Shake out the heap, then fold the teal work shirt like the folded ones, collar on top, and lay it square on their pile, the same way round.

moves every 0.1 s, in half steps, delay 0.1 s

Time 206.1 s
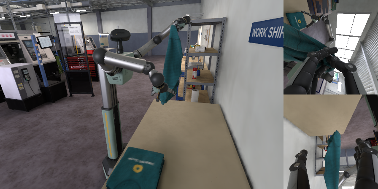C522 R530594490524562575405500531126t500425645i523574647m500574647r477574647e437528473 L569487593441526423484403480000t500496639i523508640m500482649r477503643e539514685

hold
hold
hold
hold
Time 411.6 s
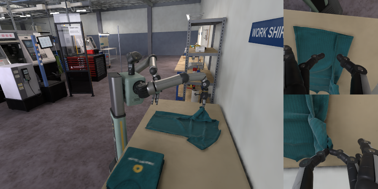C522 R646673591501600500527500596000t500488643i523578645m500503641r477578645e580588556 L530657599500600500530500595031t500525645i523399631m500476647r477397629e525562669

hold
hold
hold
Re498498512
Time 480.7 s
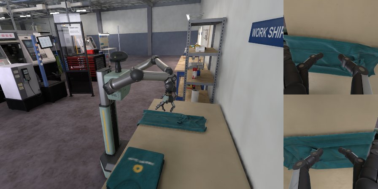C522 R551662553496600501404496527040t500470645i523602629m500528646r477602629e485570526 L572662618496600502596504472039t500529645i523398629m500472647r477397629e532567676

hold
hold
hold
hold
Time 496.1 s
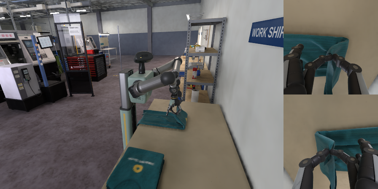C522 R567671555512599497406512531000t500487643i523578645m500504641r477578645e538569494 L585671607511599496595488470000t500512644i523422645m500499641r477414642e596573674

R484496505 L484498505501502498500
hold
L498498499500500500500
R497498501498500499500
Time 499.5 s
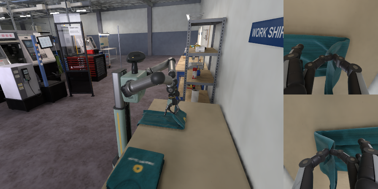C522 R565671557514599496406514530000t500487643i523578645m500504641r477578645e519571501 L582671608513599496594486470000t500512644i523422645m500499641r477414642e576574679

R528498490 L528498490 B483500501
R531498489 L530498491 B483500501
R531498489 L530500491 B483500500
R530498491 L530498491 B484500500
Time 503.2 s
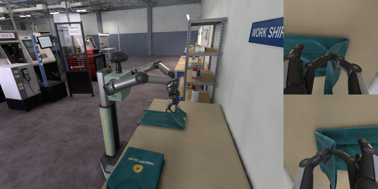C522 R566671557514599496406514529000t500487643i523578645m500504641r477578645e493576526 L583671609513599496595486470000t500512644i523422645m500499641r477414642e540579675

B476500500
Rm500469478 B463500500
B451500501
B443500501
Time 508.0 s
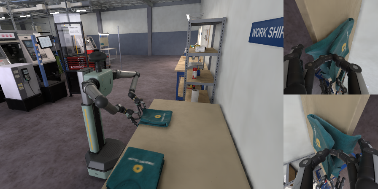C522 R483696582586551504449586499000t500488643i523578645m500503641r477578645e417621512 L499696635567551445540414469000t500511644i523422645m500499641r477414642e474628742

R493510502499496483500e494562511 L491514503492504487500e485548500
R495506503498498487500 L494506500492502491500e490532499
hold
hold
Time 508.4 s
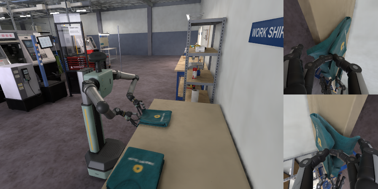C522 R482698582590543505457590497000t500488643i523578645m500503641r477578645e417631513 L498698635569543441533410472000t500512644i523422645m500499641r477414642e472635743

hold
hold
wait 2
R493498502e492502493 L495500503
R486500504e483512493 L490500505e489514507
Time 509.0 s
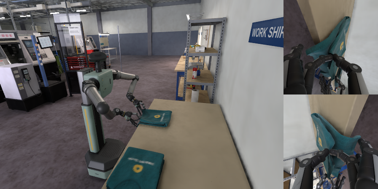C522 R482698582591542505458591497000t500488643i523578645m500503641r477578645e417631513 L498698635569542441532409473000t500512644i523422645m500499641r477414642e472635742

R479502506500498500500e481520494 L484500505e482522509
R477500507e480524496 L479500506501500498500e483522507
R477500507e480526498 L479500506e486520506
R477502507e481528500 L481502509e486518506
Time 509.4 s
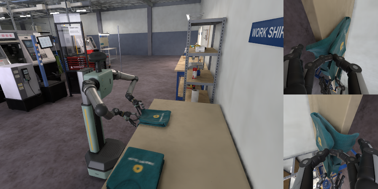C522 R479699583590542506458591497000t500488643i523578645m500503641r477578645e413635512 L495698636569542441532409473000t500512644i523422645m500499641r477414642e469639744

R476502509e481528500 L481502509500498500500e485520508
R479500508e479526500 L481502507e486520506
R481500507e481522500 L484500505
R486500504e484516499 L487500502
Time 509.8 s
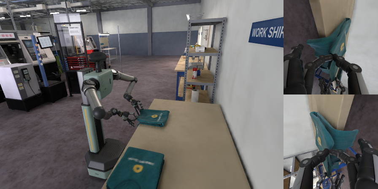C522 R474699585590542506458591497000t500488643i523578645m500503641r477578645e408641512 L492699638570542442532409473000t500512644i523422645m500499641r477414642e466643746

R491500501
L496500501
hold
hold
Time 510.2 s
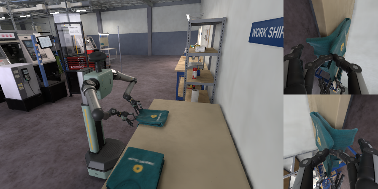C522 R472699585590542506458591497000t500488643i523578645m500503641r477578645e406643512 L490699638570542442532409473000t500512644i523422645m500499641r477414642e465644746

hold
hold
hold
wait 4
R502484501e488496492 L501484498
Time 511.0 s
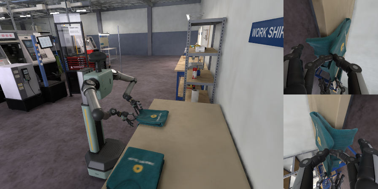C522 R472699585590542506458591497000t500488643i523578645m500503641r477578645e406643512 L490699638570542442532409473000t500512644i523422645m500499641r477414642e465644746

R504468499501502503500e476492484 L505468497501500503500
R508454496500502506500t500527484e469482478 L509452497503500503500
R514442496500502506500e468476475 L514440494503500503500
R521436494500502506500e473460473 L519436493505500506500
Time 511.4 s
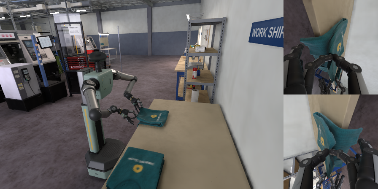C522 R475690585589545505455589498000t500488643i523578645m500503641r477578645e400641508 L492690637569545443534411471000t500512644i523422645m500499641r477414642e467637748

R521436494500500506500e484434470 L521438492504500508500
R516448495501500504500 L518450495503500505500
R514462496501500504500 L512462495503500503500
R511470499501500504500 L510468495503500503500
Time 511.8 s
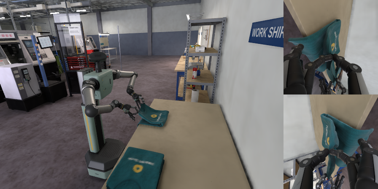C522 R479680583587548505452588498000t500488643i523578645m500503641r477578645e397631504 L497680636567548444537412470000t500512644i523422645m500499641r477414642e468626752

R509470497501502504500 L510468495503500503500e514448496
R509474497501502504500e516436497 L512472495503498503500e518448489
R512474495501502504500e532430504 L514474496503498503500e520452483
R513476493500502506500e544432512 L516474497503498505500e519454479
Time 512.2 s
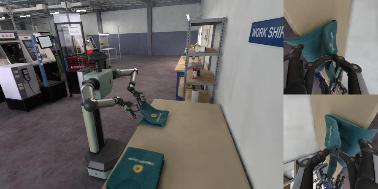C522 R483673583587550504450587499000t500488643i523578645m500503641r477578645e398618501 L500673635567550446539414468000t500512644i523422645m500499641r477414642e470615751

R514474490e546432519 L516472497503496505500e521450475
R523464486498504506500e550440522 L523462493503496503500
R532456485499506508500e550446526 L533454488505496504500
R539450483499508508500e542448528 L540450486505494506500
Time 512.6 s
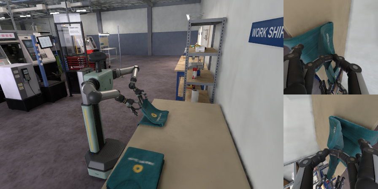C522 R488665581585552502448585499000t500488643i523578645m500503641r477578645e407604505 L505665633567552448542415468000t500512644i523422645m500499641r477414642e475605746

R541452484499508508500e528452524 L542452488505492506500
R543450484500506506500 L542450486505494506500
R544452487500506506500 L543452484505494506500
R544454487500506506500 L543454484505494506500
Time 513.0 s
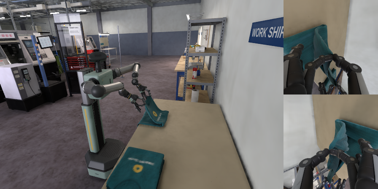C522 R499654577582557498443582502000t500488643i523578645m500503641r477578645e414592510 L516654630567557453547418467000t500512644i523422645m500499641r477414642e479591736

R545454485500506506500 L545456483505496506500
R545454485500504506500 L547456484505496506500
R547456485500504506500 L547456484503494505500
R547458484500504506500e515476517 L547458484503494505500e503472470
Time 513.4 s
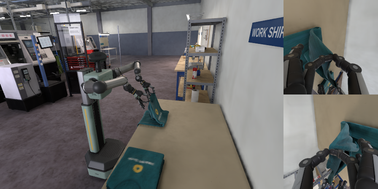C522 R510645573579562495439579504000t500488643i523578645m500503641r477578645e416586513 L527645626566561457552421467000t500512644i523422645m500499641r477414642e480585730

R547458484500504506500e515478517 L548460482505496506500
R550458482501504504500e515480517 L550458482505496506500
R552462483501504504500 L550460482503496505500
R552462483500504506500 L552462481503496503500
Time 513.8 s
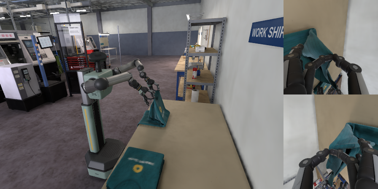C522 R520637570576565493436576506000t500488643i523578645m500503641r477578645e419582516 L537637623565565460556424467000t500512644i523422645m500499641r477414642e480580725

R552464483500504506500 L552466483503496503500
R552464483500504506500 L550466480503496505500
R552466483501504504500 L550466480503496505500
R552468481501502503500 L554468482503498503500
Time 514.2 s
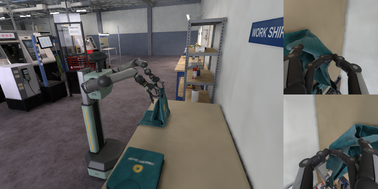C522 R532630566572569491432573508000t500488643i523578645m500503641r477578645e424579522 L549630618563569464560427466000t500512644i523422645m500499641r477414642e482577716

R552470481 L554470482
R554470482500502500500 L554470482
R554472482 L554472482500498500500
R554472482 L556474482
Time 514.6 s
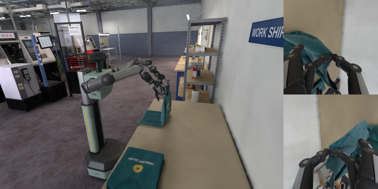C522 R546623561571570491431571510000t500488643i523578645m500503641r477578645e431577531 L564623614562570465561429466000t500512644i523422645m500499641r477414642e483575704

R554474482500502500500e530484550 L555474480
R554474482 L555474480500498500500e497494430
R554472482 L556476482e493492422
R555478480500500500500 L556476482
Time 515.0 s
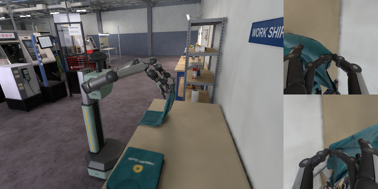C522 R558619557570570490430571510000t500488643i523578645m500503641r477578645e436574539 L575619610562571466562429466000t500512644i523422645m500499641r477414642e483574694

R555480480 L554478482
R545482485 L545484485500498500500
R530486491 L530488491
R512490495 L512490495
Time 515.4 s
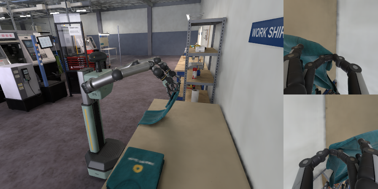C522 R570615553570571491430571510000t500488643i523578645m500503641r477578645e445576556 L588615606562571466563430466000t500512644i523422645m500499641r477414642e480576672

hold
hold
hold
R496500501500502500500
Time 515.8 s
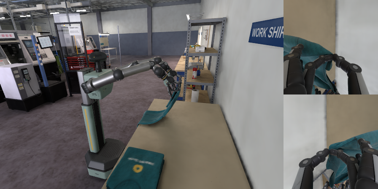C522 R571614553570571490430571510000t500488643i523578645m500503641r477578645e446576558 L588614605562571467562429467000t500512644i523422645m500499641r477414642e480576669

hold
L492502504
L490502505
hold
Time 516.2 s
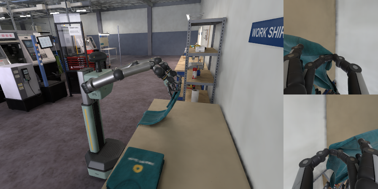C522 R571614553570571490430571511000t500488643i523578645m500503641r477578645e446576558 L588615605562571467562429467000t500512644i523422645m500499641r477414642e480576670

hold
hold
hold
hold
hold
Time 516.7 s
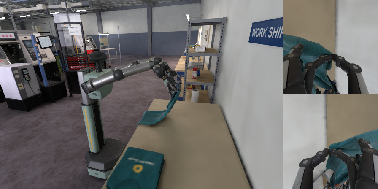C522 R571614553570571490430571511000t500488643i523578645m500503641r477578645e446576558 L588615606562571467562429467000t500512644i523422645m500499641r477414642e480576671

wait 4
R498498499499500497500 L499498502498500499500
R503498499499500496500 L504496501497500497500
R508496496500500494500 L507496498497500495500
R512494495499500491500 L511494497496500492500
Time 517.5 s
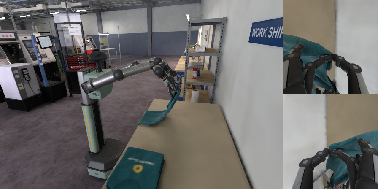C522 R572614553571570490431572510000t500488643i523578645m500503641r477578645e446576558 L589614605563570466561428467000t500512644i523422645m500499641r477414642e481577671

R512494495497500491500 L514492496497500491500
R510494495499500491500 L513494498496500492500
R508494496498498493500 L509494499496500492500
R505496497498498493500 L504496499
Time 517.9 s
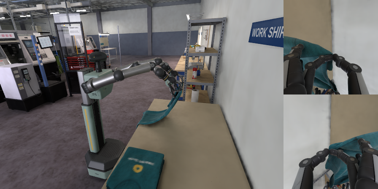C522 R576613551575565489436576510000t500488643i523578645m500503641r477578645e446577557 L593613604567565464557424469000t500512644i523422645m500499641r477414642e481578670

R499498502499500496500 L499498502499500497500
R496498501 L496498501
hold
hold
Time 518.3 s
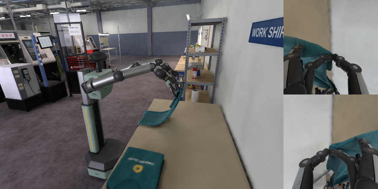C522 R577613551577563489438578509000t500488643i523578645m500503641r477578645e446578556 L595613603568563463556423470000t500512644i523422645m500499641r477414642e481579669

hold
hold
R493500502 L492498504
R491500501
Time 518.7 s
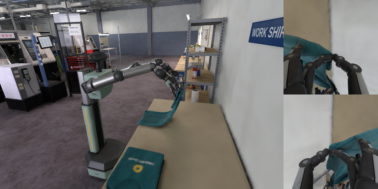C522 R577613551577563489438578509000t500488643i523578645m500503641r477578645e446578556 L595613603568563463556423470000t500512644i523422645m500499641r477414642e481579669

hold
hold
hold
hold
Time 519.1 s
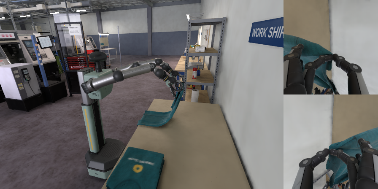C522 R577613551577563489438578509000t500488643i523578645m500503641r477578645e446578555 L594613604568563463556423470000t500512644i523422645m500499641r477414642e481579670

hold
hold
R488508505499500502500 L488508505
R481518507501500503500 L479518508499500502500
R472528510501500504500 L469528511501500504500
